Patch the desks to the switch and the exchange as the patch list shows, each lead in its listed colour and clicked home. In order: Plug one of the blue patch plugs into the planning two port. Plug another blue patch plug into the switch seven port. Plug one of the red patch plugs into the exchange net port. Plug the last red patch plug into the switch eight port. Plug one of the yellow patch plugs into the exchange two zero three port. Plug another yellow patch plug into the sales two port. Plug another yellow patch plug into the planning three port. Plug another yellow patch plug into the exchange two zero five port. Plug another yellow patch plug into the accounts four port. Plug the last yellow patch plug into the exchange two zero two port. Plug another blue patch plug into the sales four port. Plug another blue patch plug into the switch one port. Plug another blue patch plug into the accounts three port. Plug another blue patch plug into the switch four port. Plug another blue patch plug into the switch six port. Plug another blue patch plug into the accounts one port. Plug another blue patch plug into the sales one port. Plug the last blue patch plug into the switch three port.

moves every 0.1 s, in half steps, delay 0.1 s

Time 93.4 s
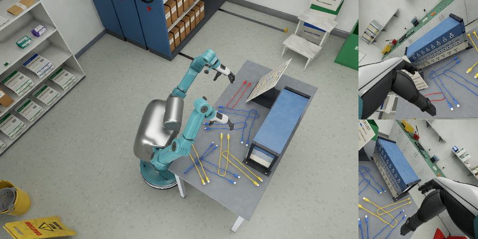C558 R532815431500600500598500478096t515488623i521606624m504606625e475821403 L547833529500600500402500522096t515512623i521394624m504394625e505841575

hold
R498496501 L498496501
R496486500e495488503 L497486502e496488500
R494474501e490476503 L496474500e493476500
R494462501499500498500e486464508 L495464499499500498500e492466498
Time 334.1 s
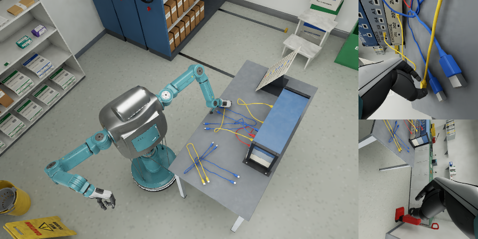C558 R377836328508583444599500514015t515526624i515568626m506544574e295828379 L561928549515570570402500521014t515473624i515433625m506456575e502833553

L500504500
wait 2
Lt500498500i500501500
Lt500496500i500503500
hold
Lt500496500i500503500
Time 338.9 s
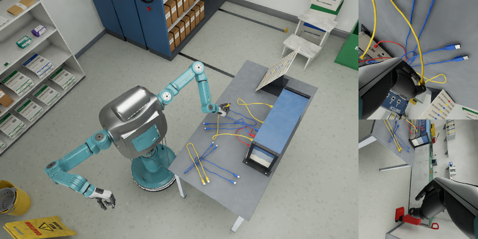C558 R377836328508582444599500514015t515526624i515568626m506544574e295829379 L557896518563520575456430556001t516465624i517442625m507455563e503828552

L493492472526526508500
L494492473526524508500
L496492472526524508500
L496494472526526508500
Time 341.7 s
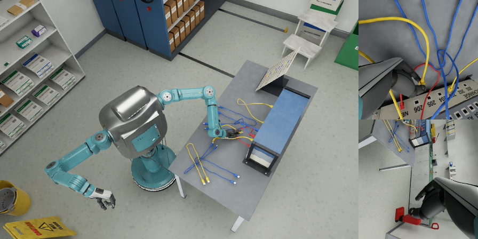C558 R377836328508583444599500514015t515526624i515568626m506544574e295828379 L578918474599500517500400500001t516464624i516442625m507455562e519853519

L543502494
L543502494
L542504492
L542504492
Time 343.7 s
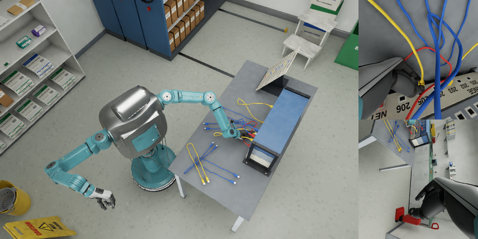C558 R377836328508583444599500514015t515526624i515568626m506544574e295828379 L600920473599500517500400500000t513463624i516442625m507455563e520857510

hold
L503500501
L504500500498500501500
L508500498495500503500
L510500497494500506500t505476490i505525489
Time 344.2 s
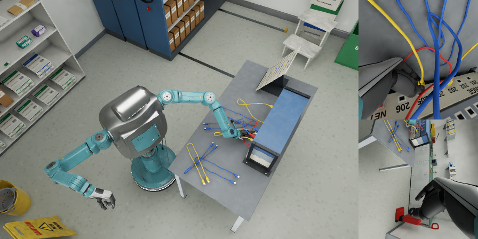C558 R377836328508583444599500514015t515526624i515568626m506544574e295828379 L601920473599501517501400501000t513463624i516442625m507455563e520856510

L510500497494500506500t504483494i503518493m500500499
L510500497495500503500t503488496i502513495
L509500495
L508500493t503487496
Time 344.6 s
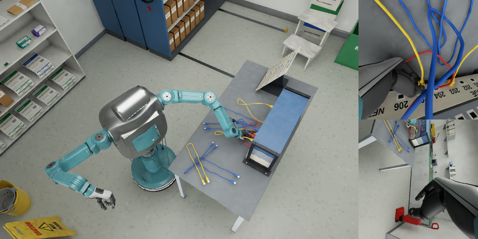C558 R377836328508582444599500514015t515526624i515568626m506544574e295828379 L603920472598504517504400505000t513464624i516442625m507455562e520856510

L509500492
L510500494
L509500495
L509498492t502484494i503516494m500500501
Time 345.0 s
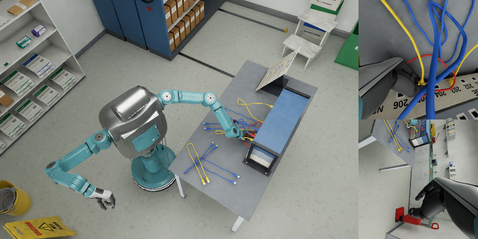C558 R377836328508582444599500514015t515526624i515568626m506544574e295828379 L604920471598505517504400506001t515464624i516442625m507455562e520857508

L513498490t502481493i503519493
L502502499500500500500t502477491i504523491
L501500502t502476490i505524490
hold
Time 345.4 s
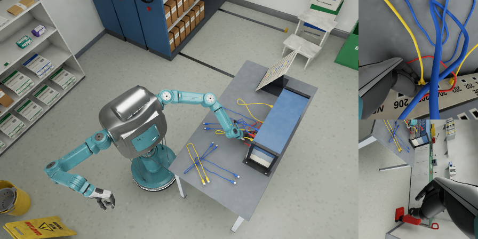C558 R377836328508582444599500514015t515526624i515568626m506544574e295828379 L604921471598505517504400505000t516464624i516442626m507455563e520857508

hold
hold
hold
Lt502474489i505525488
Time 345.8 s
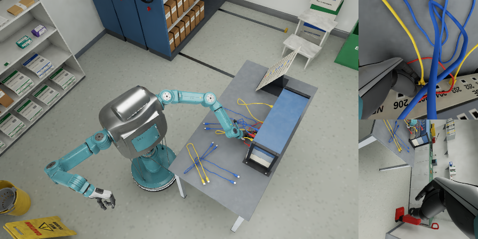C558 R377836328508582444599500514015t515526624i515568626m506544574e295828379 L604921471598505517504400506000t516464624i516442626m507455563e520857508

L502498499t503472488i506528487
L498498501
L494498506
L491500508t503473488i505527487
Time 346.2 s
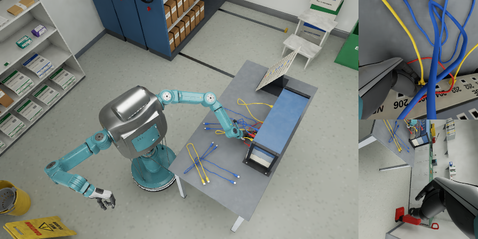C558 R377836328508583444599500514015t515526624i515568626m506544574e295828379 L604920471598505517504400506000t515464624i516442626m507455563e520856509

L491500508t502480493i504520492m500500499
L493502504t501486496i502514495
hold
hold
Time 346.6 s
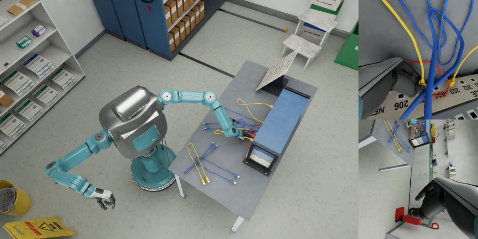C558 R377836328508583444599500514015t515526624i515568626m506544574e295828379 L602920472598505517504400506000t514464624i518442626m507455562e520856510

Lm500500501
hold
L500500500
L499498498501502497500
L496496498501504495500
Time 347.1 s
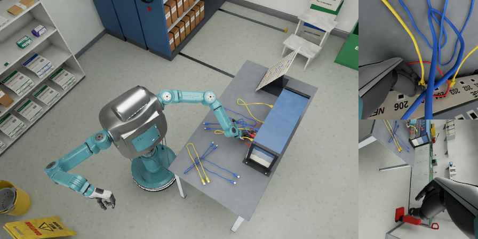C558 R377836328508583444599500514015t515526624i515568626m506544574e295828379 L602920472598505517504400506001t514465625i516442626m507455563e520856510

L500498496501502495500
L507500496
L510500494
L509500492
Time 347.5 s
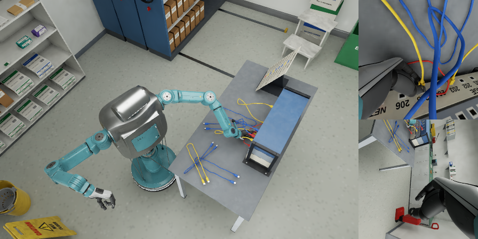C558 R377836328508583444599500514015t515526624i515568626m506544574e295828379 L602920472599502516501400505001t514465625i516442626m507455563e520857510

L508500493
L508500493
L509500492
L509498492t503484494i503516494
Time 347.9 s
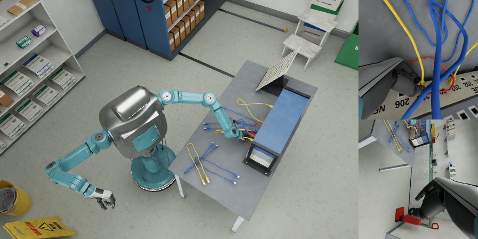C558 R377836328508582444599500514015t515526624i515568626m506544574e295828379 L604920470599502516501400505001t514464625i516442626m507455563e520857507

L508498493t503481493i504519493
Lt503478492i504521491
Lt502476490i503524489
Lt502473488i501527487
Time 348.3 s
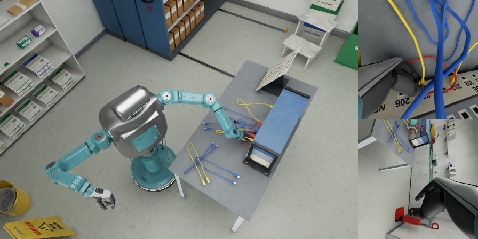C558 R377836328508582444599500514015t515526624i515568626m506544574e295828379 L605920469599502516501400505000t516464625i520442626m507455563e520857507

Lt502471487i501529486
hold
hold
hold
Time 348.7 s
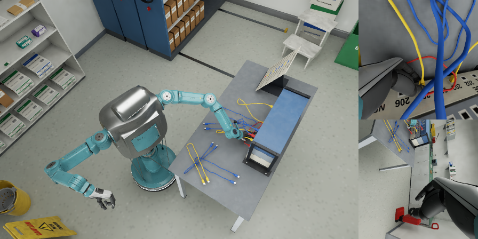C558 R377836328508582444599500514015t515526624i515568626m506544574e295828379 L605920470599502516501400505000t515463624i517442626m507455563e520857507

L510500494498500497500t504469486i505531484
L516500491497500495500t504468485i505532483
L519500489
L522498485
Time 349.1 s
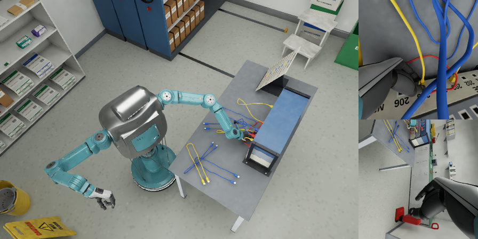C558 R377836328509582444599499514015t515526624i515568626m506544574e295828379 L606920469599501516500400506000t515464624i517443626m507455563e520858505

L521496484
L516494488500502500500
L517498490499502498500
L517500490497502495500
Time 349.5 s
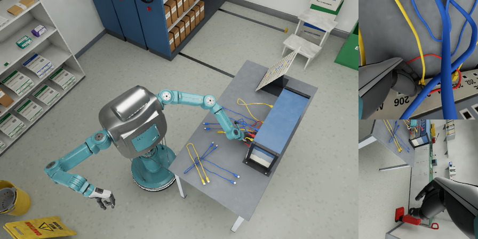C558 R376836328509582444599499514015t515526624i515568626m506544574e295828379 L607920469599501516500400506000t516464624i517443626m507455563e520859504

hold
L518498487500502500500
hold
L518496487
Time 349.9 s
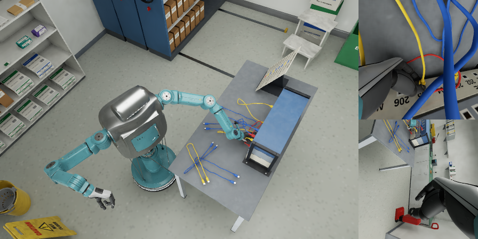C558 R376836328509582444599499514015t515526624i515568626m506544574e295828379 L607920469599500516499400506000t516464625i517443626m507455563e520859503

hold
hold
L509496495t503470487i505528486m500500501
L500498500t501485494i502514494m500502503
L500498500499500498500t499503499i499497499m499500506
